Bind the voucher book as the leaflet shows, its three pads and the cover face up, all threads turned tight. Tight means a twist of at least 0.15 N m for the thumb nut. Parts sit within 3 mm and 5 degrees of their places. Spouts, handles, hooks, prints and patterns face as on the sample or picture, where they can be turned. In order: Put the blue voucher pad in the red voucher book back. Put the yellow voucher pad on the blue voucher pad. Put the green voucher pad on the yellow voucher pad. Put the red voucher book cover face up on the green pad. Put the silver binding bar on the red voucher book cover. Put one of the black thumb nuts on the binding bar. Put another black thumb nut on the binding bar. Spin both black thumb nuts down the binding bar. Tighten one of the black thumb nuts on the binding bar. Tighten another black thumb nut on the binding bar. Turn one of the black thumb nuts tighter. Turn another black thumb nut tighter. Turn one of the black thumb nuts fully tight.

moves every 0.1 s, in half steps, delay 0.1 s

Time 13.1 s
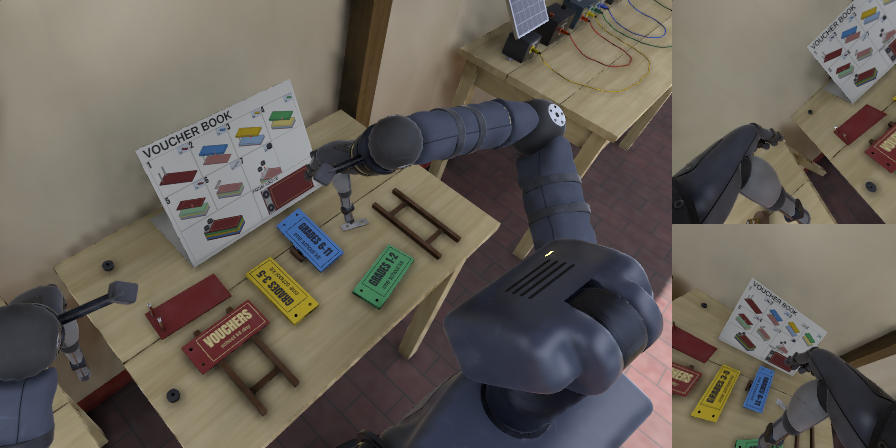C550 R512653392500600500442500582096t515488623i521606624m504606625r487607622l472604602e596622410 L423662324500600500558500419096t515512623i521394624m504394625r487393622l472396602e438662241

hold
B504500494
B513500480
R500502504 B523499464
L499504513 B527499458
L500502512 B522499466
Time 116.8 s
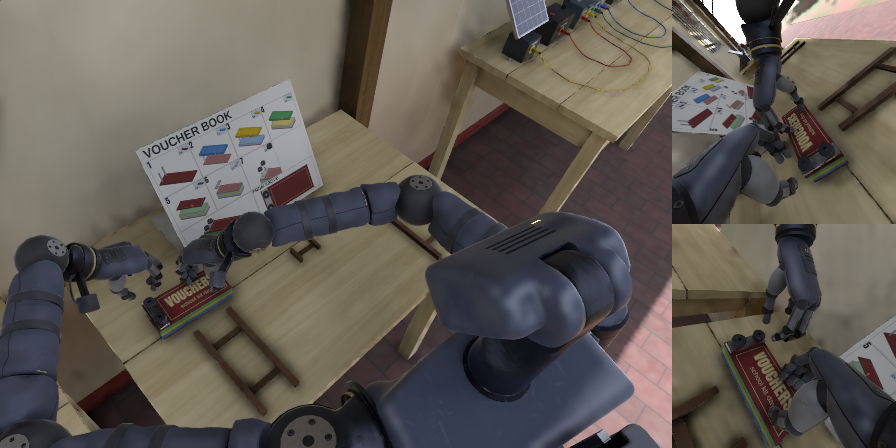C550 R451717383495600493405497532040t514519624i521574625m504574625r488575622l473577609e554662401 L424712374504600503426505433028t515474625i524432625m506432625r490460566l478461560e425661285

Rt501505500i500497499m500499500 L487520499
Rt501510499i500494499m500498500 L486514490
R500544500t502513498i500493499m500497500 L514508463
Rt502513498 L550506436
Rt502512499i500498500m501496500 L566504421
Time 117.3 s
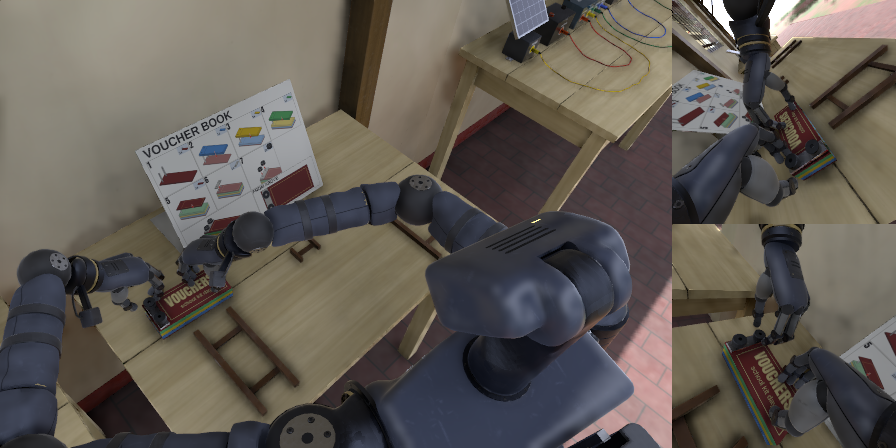C550 R451717383495600493405498531036t514520623i521568624m503575624r488575622l473577609e554662401 L427715368503600504426505433029t515474625i524430626m506432625r490460566l478461560e425662281

Rt502510499i500501500m501497500 L566504424
Rt502507500i500503501 L548506463
R497544502t502505501i500504501m500499501 L524506511
R497546502t502503501m500500501 L481506552e490508549
Rt502502501i500503500 L442504576e488514578
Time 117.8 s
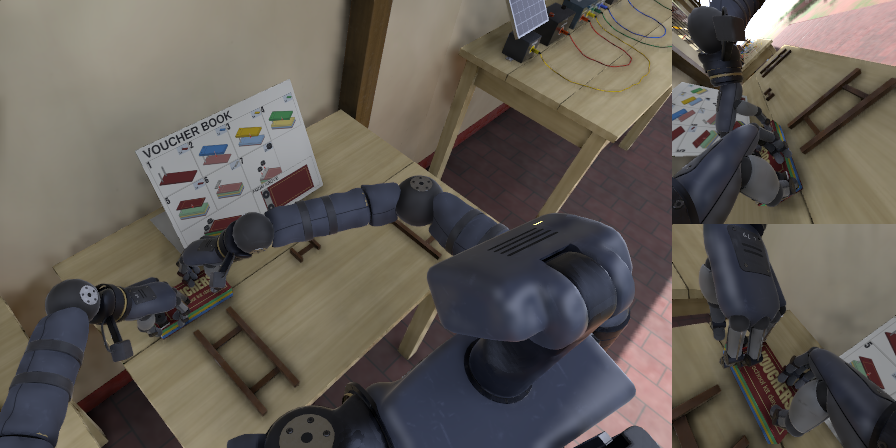C550 R452717383495600493405498531035t513521623i521570625m504572624r488575622l473577609e554662401 L440715359503600504426505433028t515474625i524432625m506431625r490460566l478461560e427659266

Rt502501501m500501501 L424504583e491518591
Ri500502500 L426506577e496516588
Rt502500501 L438506541e498504553
Rt502501501 L462506500e500500504
Rt502502501 L507504458e502496450
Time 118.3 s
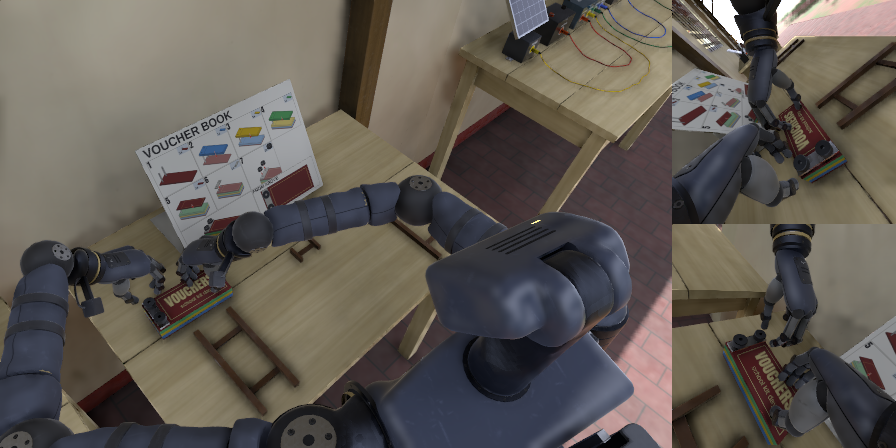C550 R451717383496600492405498531037t513520623i521572625m504572624r488575622l473577609e553662401 L424715374504600503426505433029t515475625i524432625m506432625r490460566l478461560e425662285

Rt502504500i500499500m500501501 L547504431e504486415
Rt502506500 L565506419e510480402
Ri500498500 L567506425e513478412
R499546503t502506500m500500501 L549506465
L524506511
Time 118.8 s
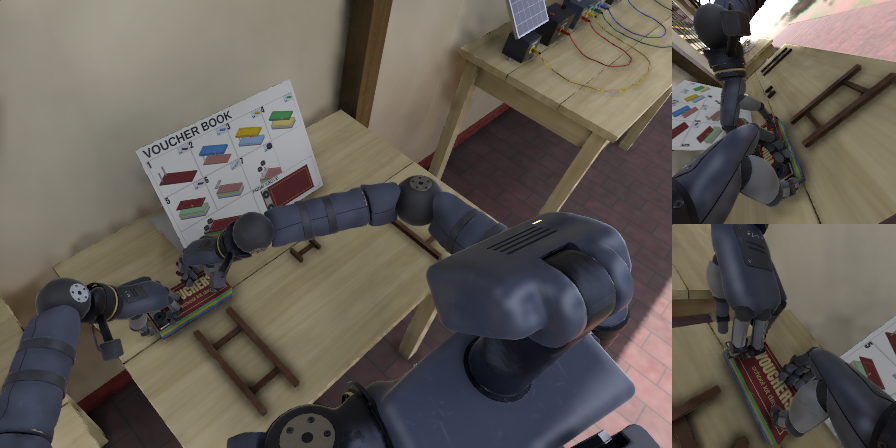C550 R451717383495600493405498531036t513521623i521572625m504573624r488575622l473577609e553663401 L439715356503600504426505433029t515475625i524431625m506431625r490460566l478461560e427658265

Rm500500501 L481506552
Rt502505501 L442506574
R498548504t502504501 L424506583
Rt502503501i500501500 L425506580
R499548503i500501500m500501501 L439506543e498500553
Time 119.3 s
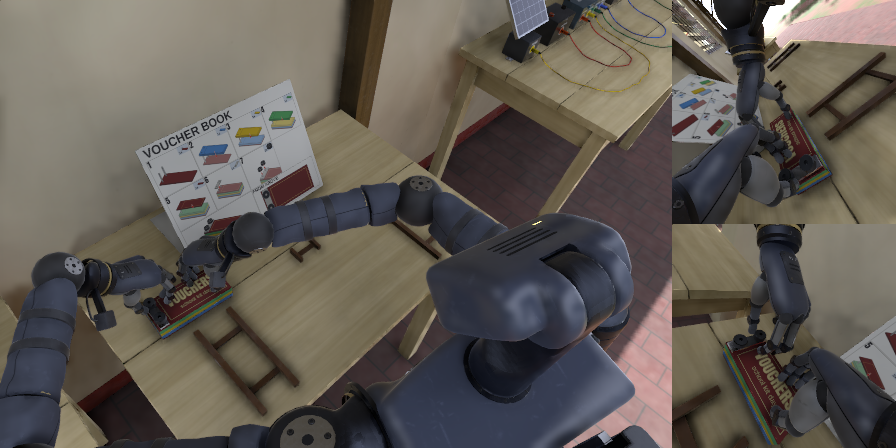C550 R451717383495600493405498531036t513520623i521571625m504572624r488575622l473577609e553662401 L427715373504600503426505433031t516477625i524432625m506432625r490460566l478461560e425663283

Rt502503501 L462506500e499494506
L504504457e500490451
L545506429
L565506419
Rt502504501 L565506427
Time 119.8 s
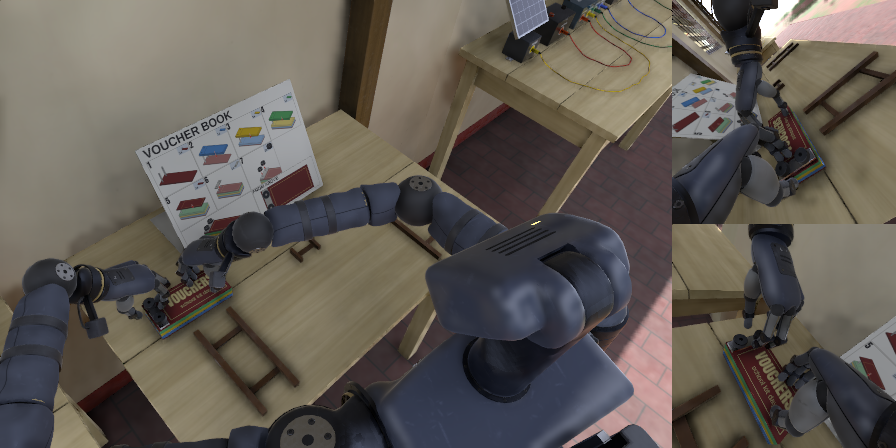C550 R451717383495600492405498531036t513521623i521572625m504572624r488575622l473577609e553663401 L433715362503600504426505433030t515475625i524429626m506431625r490460566l478461560e426659271

L549506465
L524506511
L481506552
Rt502502501 L443506575
L424506583
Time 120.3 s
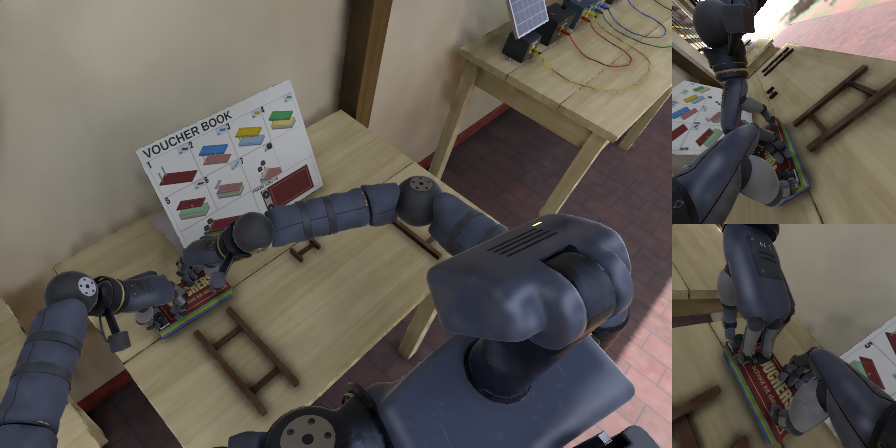C550 R451717383495600492405498531036t513521623i521572625m504573624r488575622l473577609e553663401 L437715363503600503426505433031t517477625i524432625m506431625r490460566l478461560e426660269

L425506580t497496499e495512590
Rt502501501 L439506543
L462506500
L506506456
L547506431
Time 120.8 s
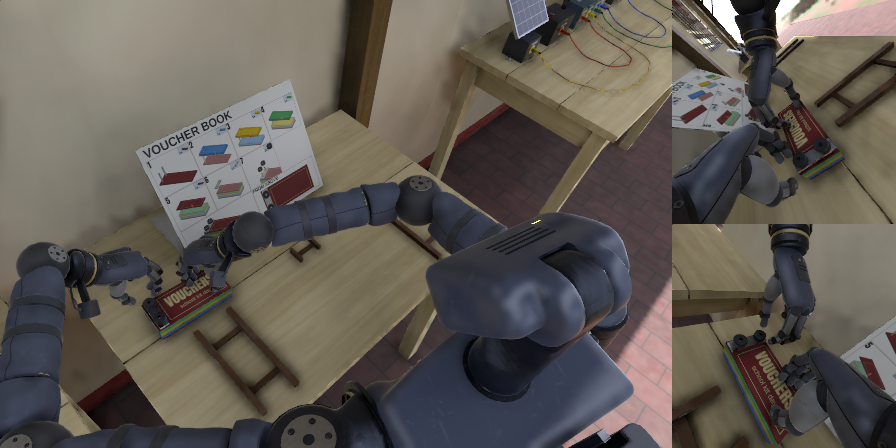C550 R451717383496600492405498531036t513521623i521572625m504572624r488575622l473577609e553663401 L425715370504600503426505433029t514475624i524431626m506432625r490460566l478461560e425662281

L565506419
Rt502503501 L565506427t501500500
L549506465
L524506511
L481506552e490506549
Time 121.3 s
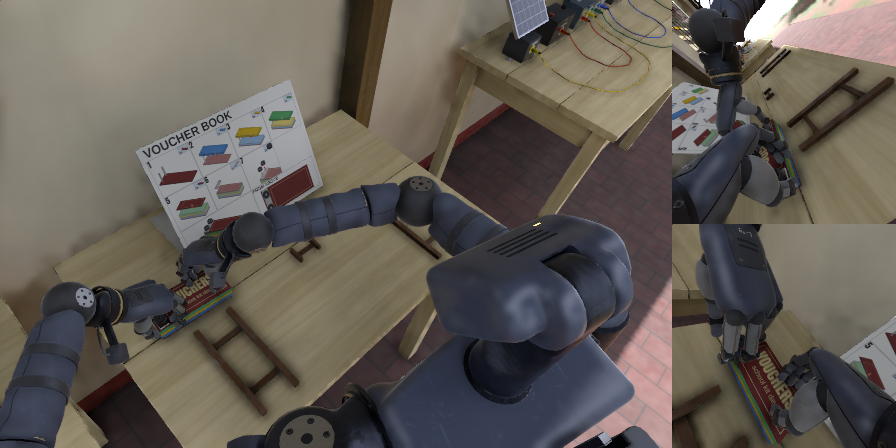C550 R451717383495600493405498531036t513521623i521572625m504573624r488575622l473577609e553663401 L440715358503600504426505433028t515475624i524432625m506431625r490460566l478461560e427659266

L443506575
Rt502501501 L424506583
L428506580t496496499
L447506547
L471506514
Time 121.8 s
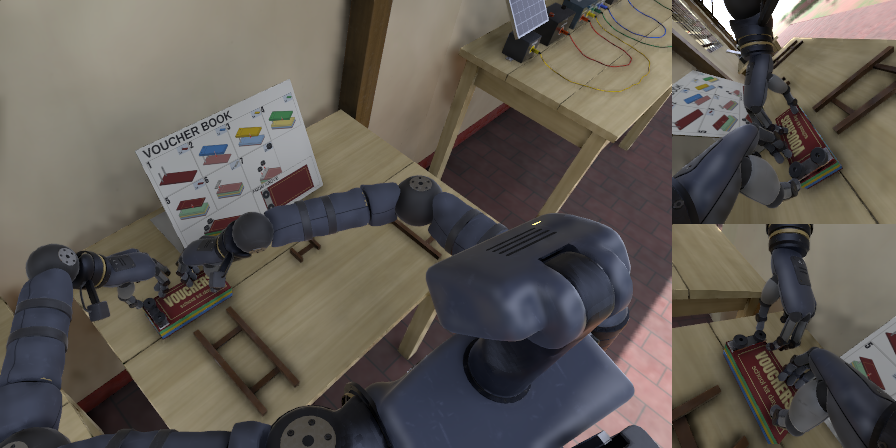C550 R451717383496600492405498531036t513521623i521572625m504573624r488575622l473577609e553662401 L426715374504600503426505433029t516476624i524432625m506432625r490460566l478461560e425662283

L485506498
Rt502502501 L490506499
hold
hold
hold
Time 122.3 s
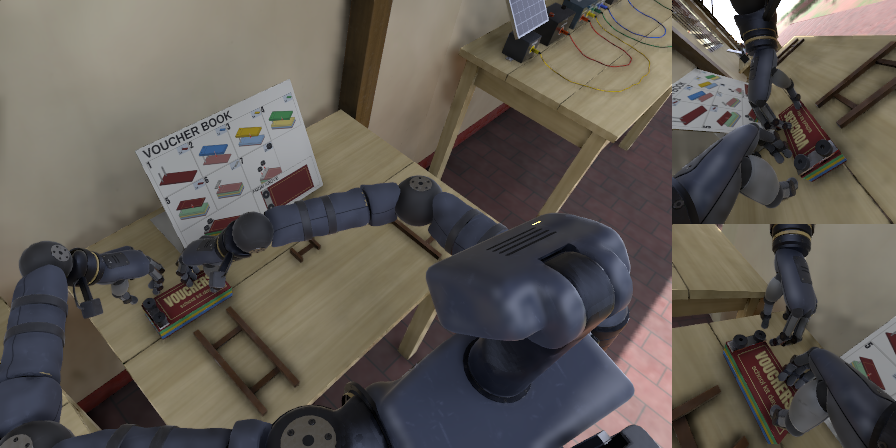C550 R451717383496600492405498531036t513521623i521572625m504573624r488575622l473577609e553663401 L424715374503600503426505433028t515475624i524432625m506432625r490460566l478461560e425663285

hold
L493508504
L492510505
L492510505
hold
L493506504
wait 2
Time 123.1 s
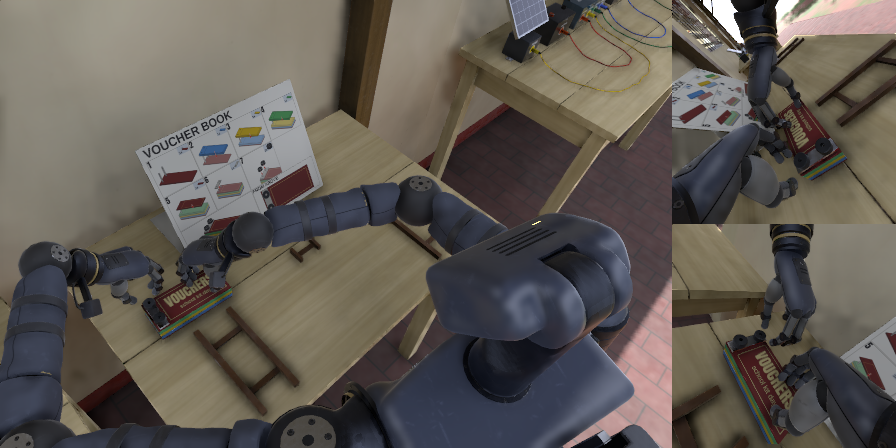C550 R451717383495600492405498531036t513521623i521572625m504573624r488575622l473577609e553663401 L424716374503600503426505433028t515475624i524432625m506432625r490460566l478461560e425663286

L488506500
L481506493
L506506468
L543506440
L565506422
L566506421
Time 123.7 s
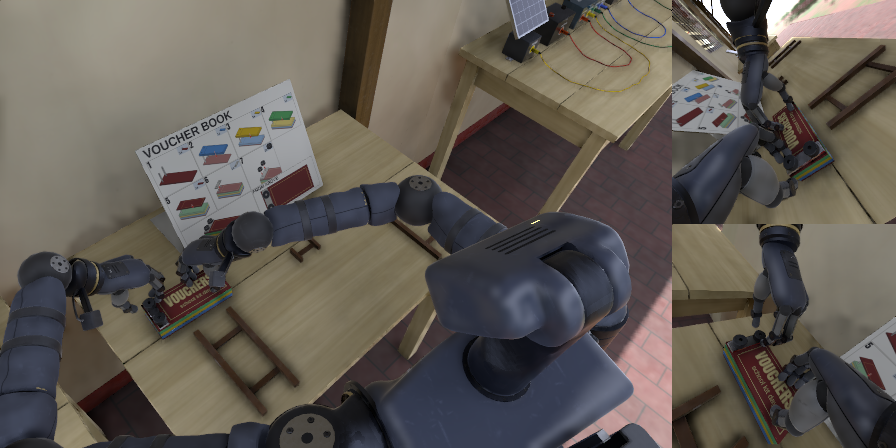C550 R451717383496600492405498531036t513521623i521572625m504573624r488575622l473577609e553662401 L427716367503600504426505433029t515475624i524430626m506430625r490460566l478461560e425662277

L552506456
L529506501
L488506545e492506540
L448506572e488510571
Rt502501501 L429506582
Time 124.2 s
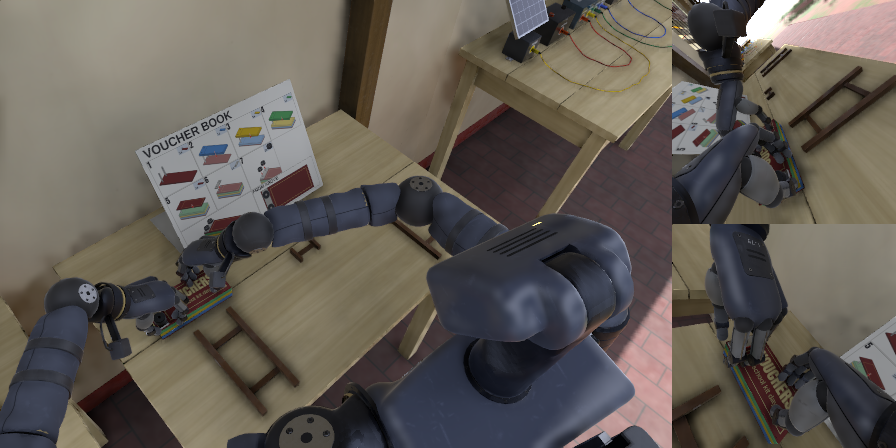C550 R451717383495600493405498531036t513521623i521572625m504573624r488575622l473577609e553662401 L438716360503600504426505433028t515475624i524432625m506431625r490460566l478461560e426660269

L424506583
L436506549t500499500
Ri500501500 L456506509
L497504464
L540506435
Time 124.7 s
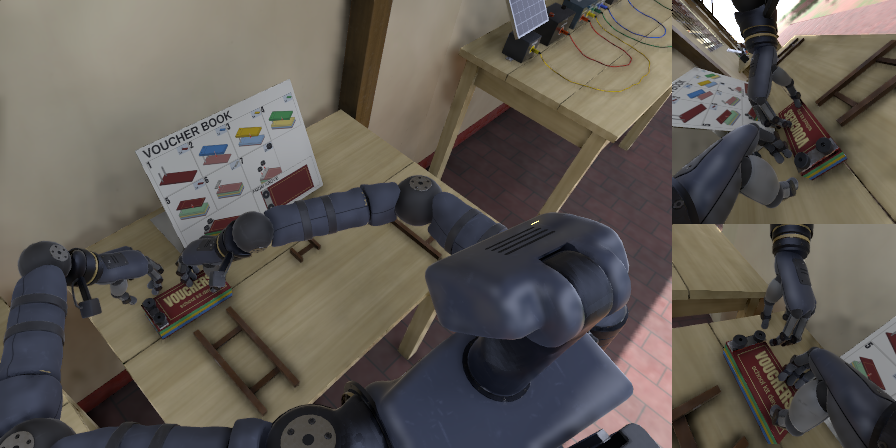C550 R451717383495600492405498531036t513521623i521572625m504573624r488575622l473577609e553663401 L423716374504600503426505433028t515475624i524432625m506432625r490460566l478461560e425663286

Rt502503501i500499500 L563506423
Rt502504501 L568506420
L554506454
L531506500
Rt502501501 L488506545e492506540
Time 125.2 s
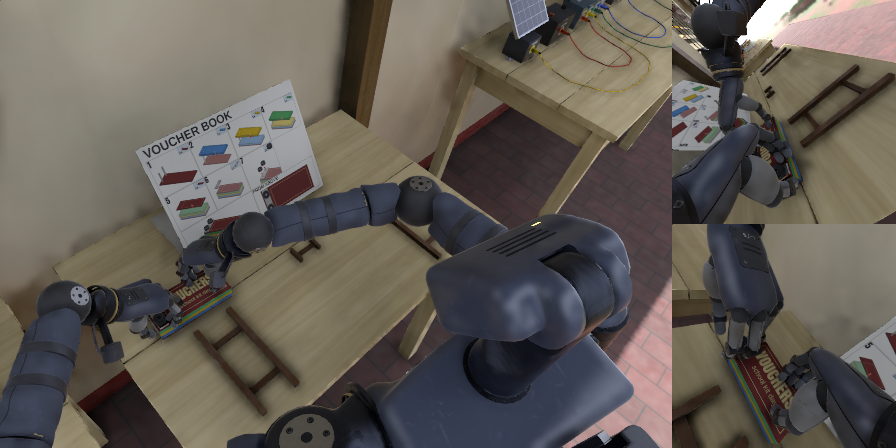C550 R451717382495600493405498531035t513522623i521572625m504574624r488575622l473577609e553663401 L439715356503600504426505433028t515475624i524431625m506431625r490460566l478461560e427659266

Rt502500501i500501500 L448506572e489514573
Rm500500501 L427506583e491520588
Rt502499501 L424508583t497497500e494516593
Ri500501500 L443508552
Rt502500501 L467506518
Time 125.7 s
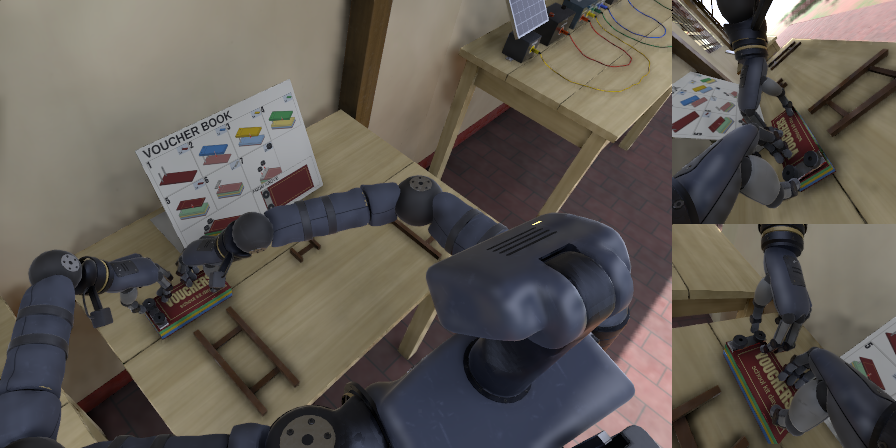C550 R451717383495600492405498531036t513521623i521573625m504573624r488575622l473577609e553663401 L426716374504600503426505433029t516476625i524432625m506432625r490460566l478461560e425663286

Rt502502501i500499500 L483504499
Rt502505500i500498500m500500501
hold
hold
Rt502503501m500500501 L499508498499486498500t500501500i500499500m500499500
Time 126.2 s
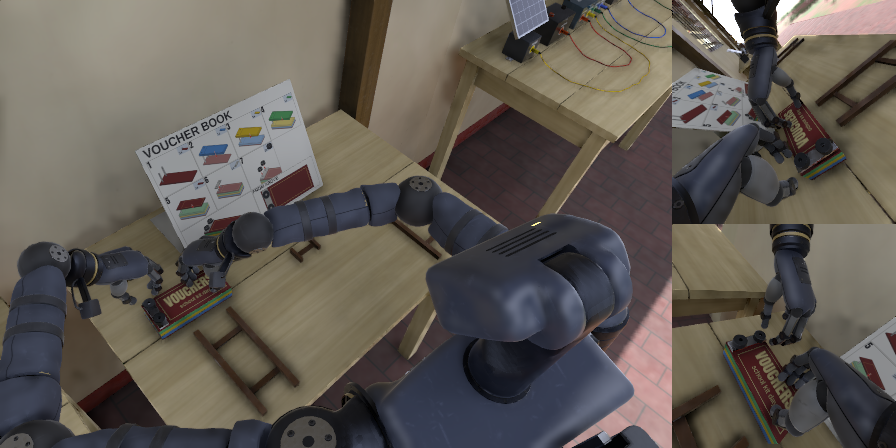C550 R451717383495600493405498531036t513521623i521571625m504573624r488575622l473577609e554663401 L424715374503600503426505433028t515474625i524432625m506432625r490460566l478461560e425663286

Rt502502501i500501500 L505508490499472498500
Rt502501501 L508508483499466498500
L511506484499466498500
Rm500501501 L508506490499466498500
Rt502502501m500500501 L502506496498464497500t500495500i500504500m500504500
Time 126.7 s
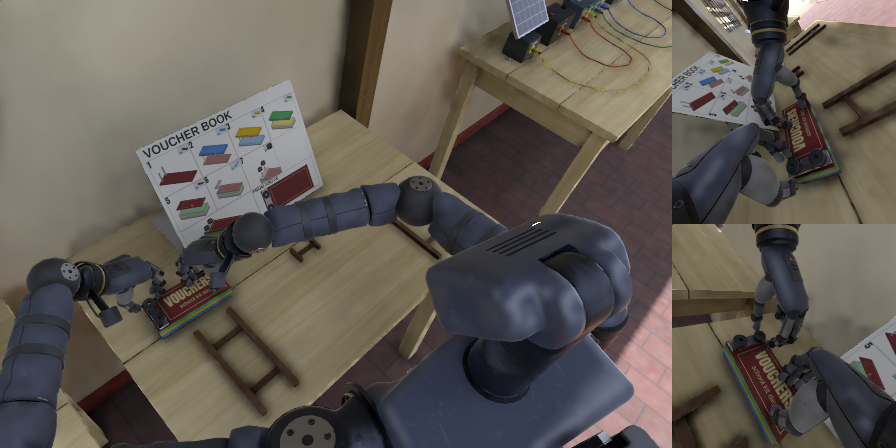C550 R451717383495600493405498531036t513521623i521572625m504573624r488575622l473577609e554663401 L427716370503600504446505416030t515475625i524431625m506431625r490460566l478461560e426660273

Rt502503501 L497508499496450498500t500494500i500505500m500505500
Rt502504501i500499500 L494508501496440498500t500494500i500505500m500505500
L495504503499458498500t500495500i500505500m500505500
Lt501500500i500505500m500501500
Rt502503501 Li500505500
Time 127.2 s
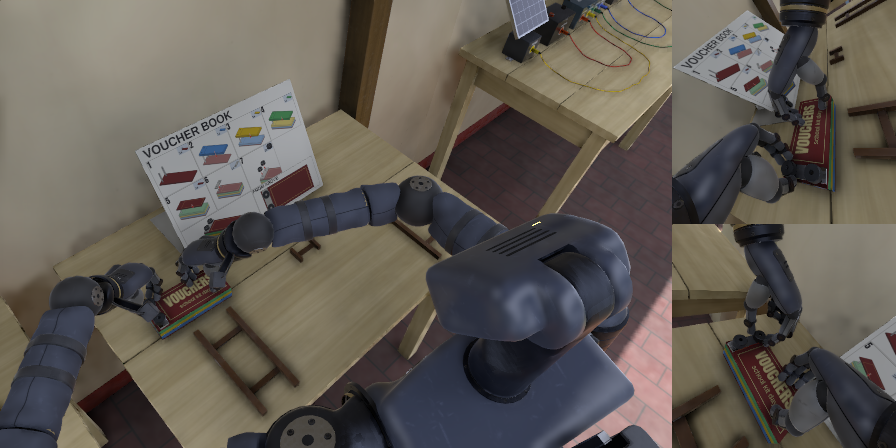C550 R451717383495600493405498531035t513522623i521571625m504573624r488575622l473577609e554663401 L428716369503600503482504402019t514470625i524437626m506436626r490460566l478461560e427658267

Rt502501501i500501500 L494506506501502497500t502491498i499503499m500503499
Rm500500501 L495506503501512497500t503477493i498508497m500509497r500500497l501500498
Rt502500501 L495506503500526500500t503475492i498508497m499510496
Ri500501500 L494506506501550502500t503480493m499507497r500500497l501500497
L494506506501570502500t503478492i498510496m499509496r500500497l501500497
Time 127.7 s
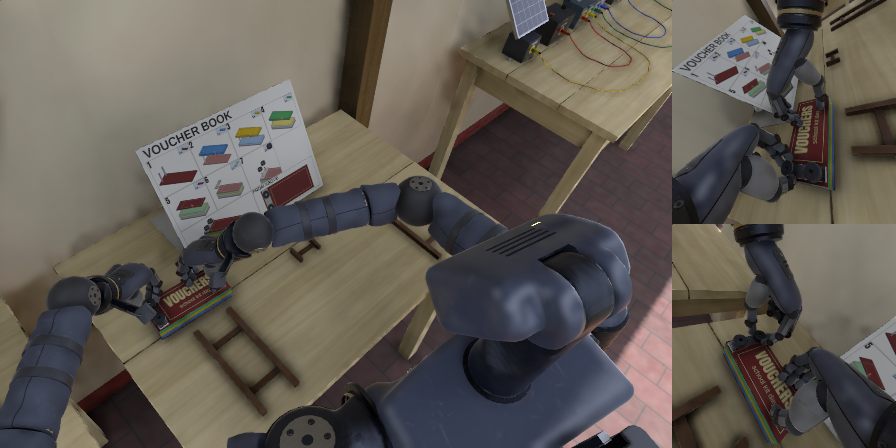C550 R451717383495600493405498531036t513522623i521572625m504573624r488575622l473577609e554663401 L428716369503600504473504404015t514468625i524438625m506438625r490460564l479461558e427659268

Rt502501501 L494506506501580502500t503475490i498512495m500510495r500500497e494512558
Rt502503501i500499500 L496506505503582501500t503472489i498514495m500512495r500500497l500500498e495510567
Rt502504501i500498500m500500501 L496504505503582501500t503469486i498516494m500513494r500500497l500500498
L496504505501582502500t504466484i497517493m500514493l500500498
L497504507501582502500r500499497l500499498
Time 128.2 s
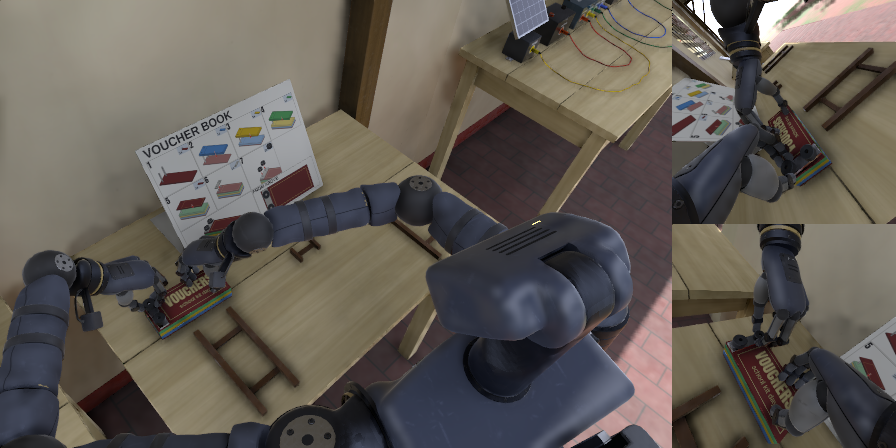C550 R451717383495600493405498531036t513522623i521572625m504573624r488575622l473577609e554662401 L427716369503600504417505445014t514468624i524439625m506439625r490460560l479461554e425662283

Rt502502501i500501500 L497504507501576502500l500499498
Rt502501501 L496504505500548500500
Rt502500501i500502500m500500501 L496504505500518500500
Lt503466484r499499499l500499499
Rm500501501
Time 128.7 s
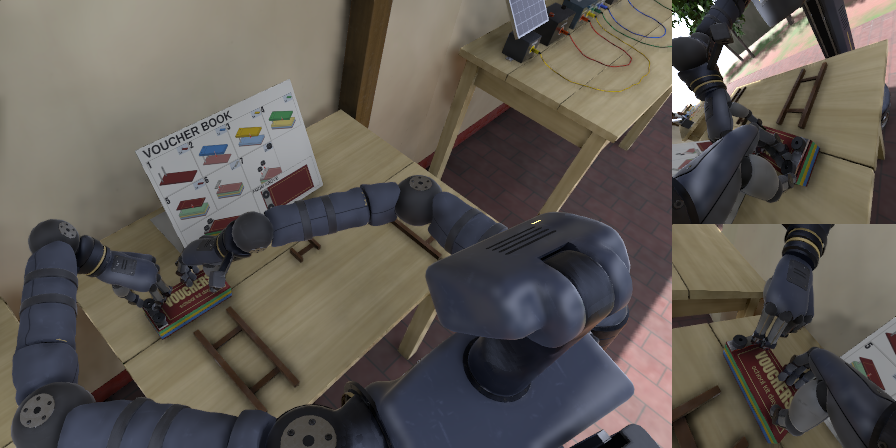C550 R451717383495600492405498531036t513521623i521573625m504573624r488575622l473577609e553662401 L427716369503600504400504493014t515468624i523438625m507439624r490459557l479459552e427664298

Rt502501501m500500501 Lt502474489i499513495m499511495
Rt502503501i500499500 Lt501491498i500504499m500504499r501500500
Rt502504501i500498500 L496504505499496498500t500501500i500499500m500499500r501501501l500501501
L496504505499490498500t500502500i499497500m500498500
L495504503499482498500t500502500i499496500m500496500
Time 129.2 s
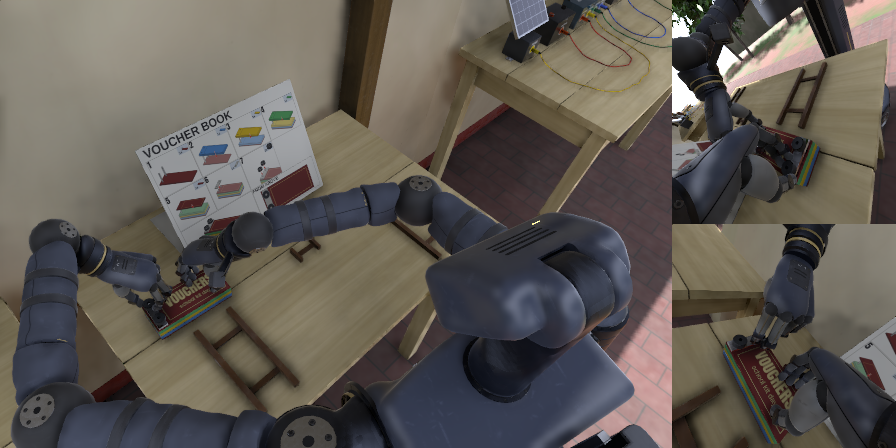C550 R451717383495600493405498531035t513522623i521572625m504573624r488575622l473577609e553662401 L428716370504600504400504491018t515470625i524437625m506438625r491459557l478459552e427664297

Rt502502501 L495506503499468498500t500503500i499496500m500496500e495494465
Rt502501501i500501500 L495506503499452498500t500506499i500495500m500495500r499500503l501501503
Rt502500501i500502500m500500501 L495506503496432498500t501505499i500497500r500501504
Rt502499501 L492506503495416496500t501503499r500500507
L492506503497410495500t501500500r500500505l500500502
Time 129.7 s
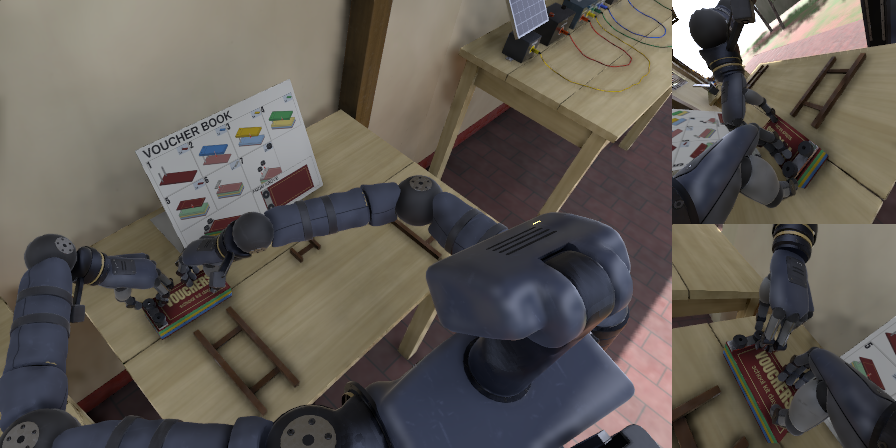C550 R451717383495600493405498531036t513522623i521572625m504573624r488575622l473577609e554662401 L428716370503600503414504448030t515477624i523431625m506432625r491460560l479460555e425663283

Rm500501501 L494506501498408497500t500496500i501503500m500503500r499499505l500500505e504478420
Rt502501501i500499500m500500501 L495506503498412497500m500504501
Rt502504501i500498500 L495504503498418497500t500496500i500504500
L495504503500444496500t500497500i500504500m500504500
L494504506501476497500t500497501i500504501m500505500
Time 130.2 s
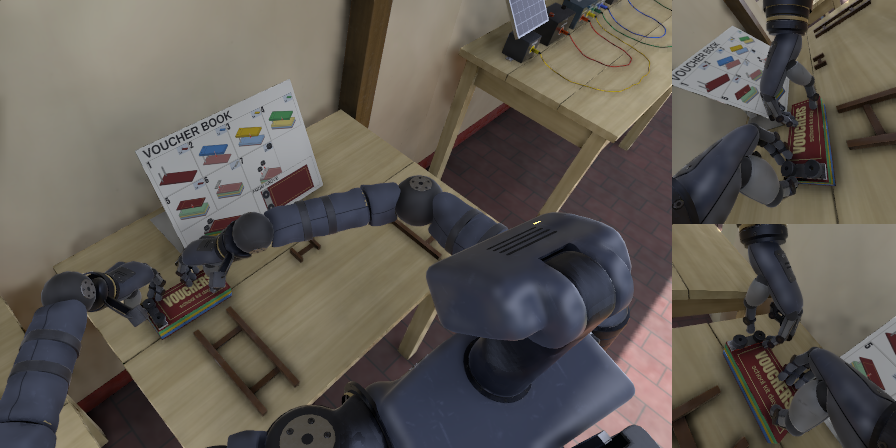C550 R451717383495600493405498531036t513522623i521572625m504573624r488575622l473577609e553662401 L428716369503600503472504404023t515473624i524434625m506435626r490459566l479461559e426659268

Rt502501501i500501500 Lt500497501i500504501m500505500
Rt502500501 Lt500501500i500505500m500501500
Rm500500501 L495508503499508498500i500507499
Rt502499501i500501500 L495508503500520500500m500499499
L493508504501542502500t501487497i499505498m500506498r500500499l500500499
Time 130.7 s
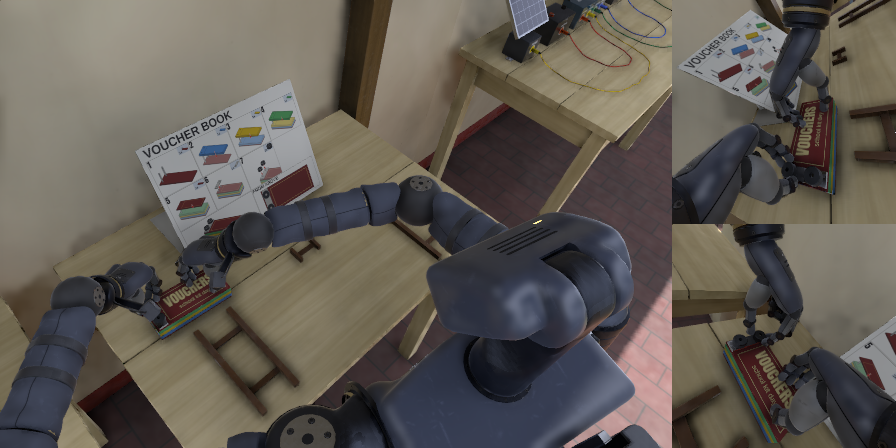C550 R451717383495600493405498531035t513522623i521572625m504574624r488575622l473577609e554662401 L428715370503600504480504402019t515473625i524440626m506438626r490459566l478461560e427658267

Ri500501500 L492508503501566502500t502477494i497509496m499511496r500500497l500500497
L492506503501578502500t503469489i497514494m499515494l501500497e493514554
Rt502501501i500499500 L493506504501580502500t503467486i496517492m499516492r500500497e494510565
Rt502502501m500500501 L494506506503580501500t503466485i496519492m499517492r500500497l501499498e496514573
Rt502503501i500498500 L494506506503582501500l501499498e499512578
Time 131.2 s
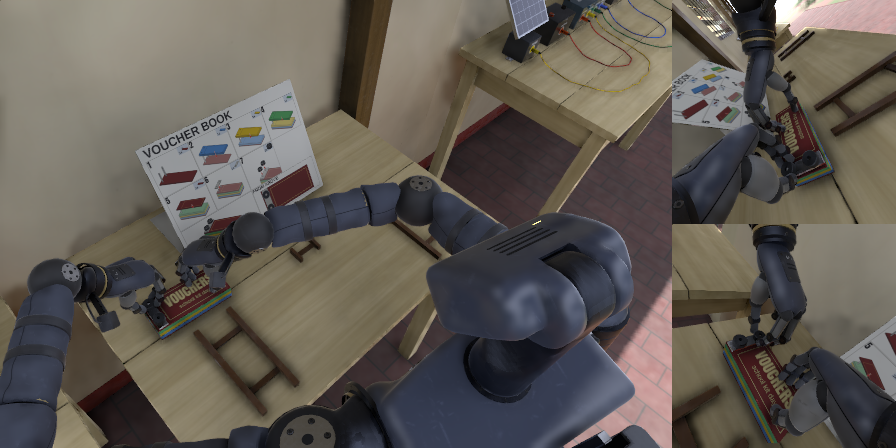C550 R451717383495600493405498531036t513522623i521573625m504573624r488575622l473577609e554662401 L428716369503600503424505435014t516469624i524441625m506440625r490459563l479460557e425662282

L493506507502582503500m500516492r500500497l500500498
Rt502501501 L493506507502580503500t501467485r500500497l500500498
Ri500501500 L493506507501558502500
Rt502500501 L494506506t499467485r500499497l500499498
Rt502499501i500502500 L494506506
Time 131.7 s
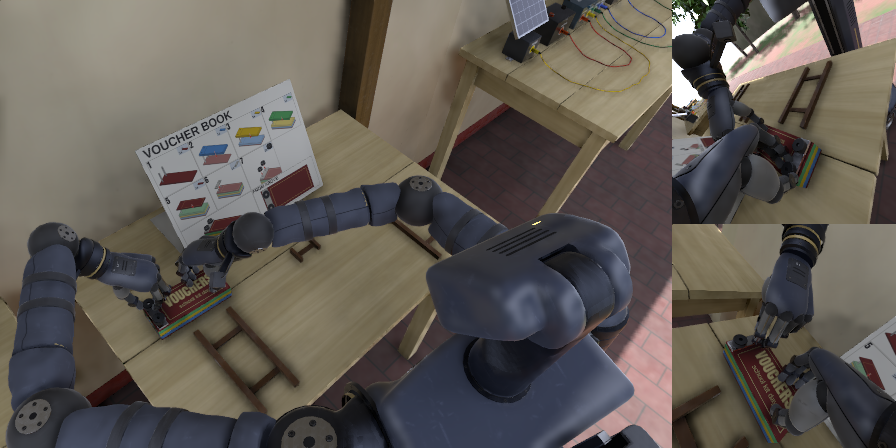C550 R451717383495600493405498531035t514522623i521571625m504574624r488575622l473577609e554663401 L428716369503600504400504491014t518469624i522440626m506441625r490460559l479460554e426664297

L494506506499500498500
Lt498466485r500499498l500499498
Rt502502501i500499500 Lt498469487i498517493m500514493r500499499
Rt502504501i500497500m500499501 Lt499486495i500508497m500507497l500500499
L494506506498496501500t501500500i500499500m499500500r500501501l500501501
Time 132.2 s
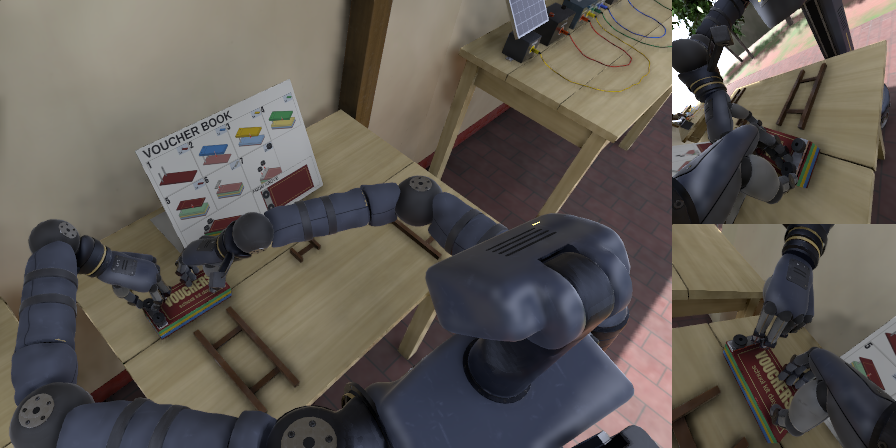C550 R451717383495600493405498531036t514522623i521573625m504573624r488575622l473577609e554663401 L428716369504600504400504493014t515469624i523440625m507440625r490458556l478458551e427664298

Ri500499500 L494506506497490499500t502502500i499498500m499499500
Rt502502501i500501500m500499501 L493506507499484498500t502502500i499497500m500497500
Rt502501501m500500501 L493506504499472498500t501503500i499496500m500496500
Rt502500501i500502500 L493506504499458498500t499506500i500492500m500493500r500500502l501501502
Rt501499501 L493506504498446497500t498504500m500494500r500502503l501502503e495492447
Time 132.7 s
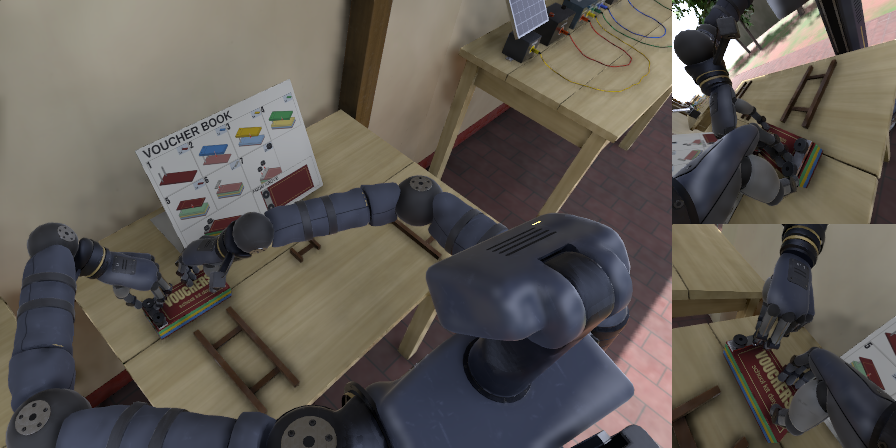C550 R451717383495600493405498531035t514522623i521572625m505574624r488575622l473577609e554663401 L428716370503600503402504481021t518473624i522437625m506437625r490459557l478459552e426664295

L495506503498434497500t498502500i501496500r500501505l501501505e494484438
L494506501496428498500t499499500r500500504
L494506501498428497500t499496500i501502500m501502500r500499505l500500505
Rt502501501i500499500 L493506504498428497500t499494500i501505500m500505500
Rt502502501 L495506503498430497500t499494500i500506500m500505500
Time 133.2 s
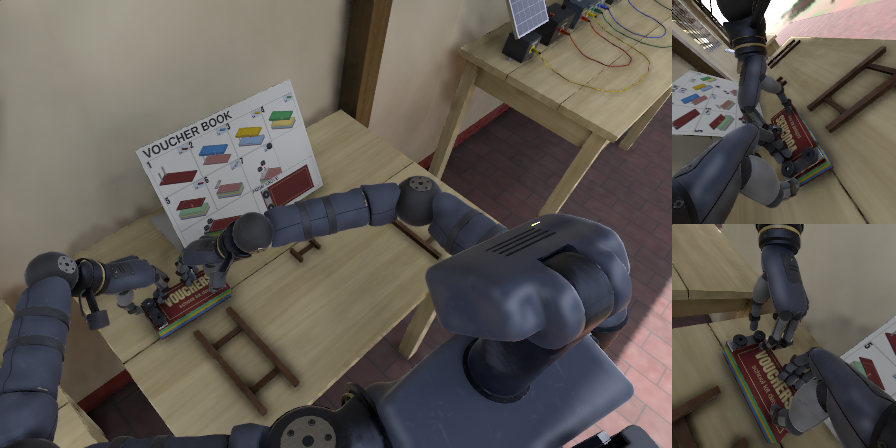C550 R451717383495600493405498531036t514522623i521573625m504573624r488575622l473577609e554663401 L428716369503600503431504428029t516476625i523431626m506432625r490460563l479461558e425661278

L496504505500450496500t500495500i500506500m500505500
Rt502501501 L496504505501478497500t501500500i500506500m500505500
Lt501501500i500506500m500505500
Rt502500501i500501500 Li500506500m500501500
Rt501499501 L495506503499510498500t501488497i499504498m500504498l501500499
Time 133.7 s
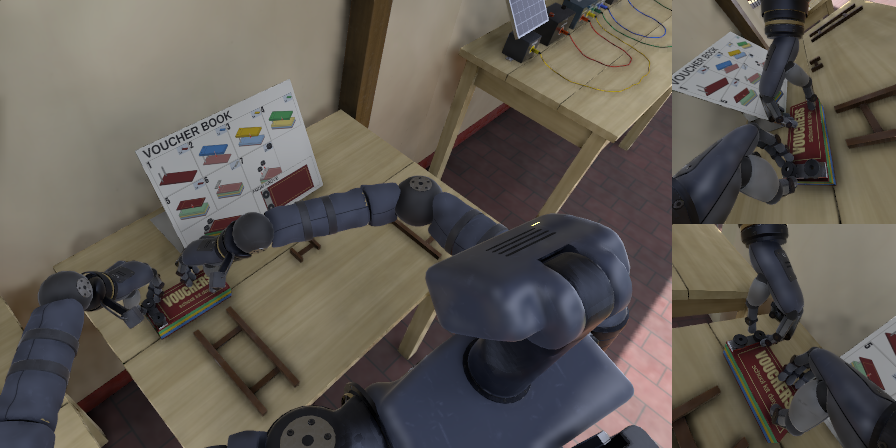C550 R451717383495600493405498531035t514522623i521572625m505574624r488575622l473577609e554663401 L428716370503600504461505408019t514473625i524440626m506439626r490460566l478461560e426659270

L494508501500520500500t503474491i498509496m500509495r500500497l501500497
Rt501500501 L492508503500538500500t504467487i497513494m499513493
Rt502502501i500499500 L493506504501556502500t503474491i498512496m499511495r500500497
Rt502503501i500498500m500499501 L494506506501566502500i498513495m499512495r500500497l501500497
L494506506501568502500t503473489i498514494m500513494e498508560
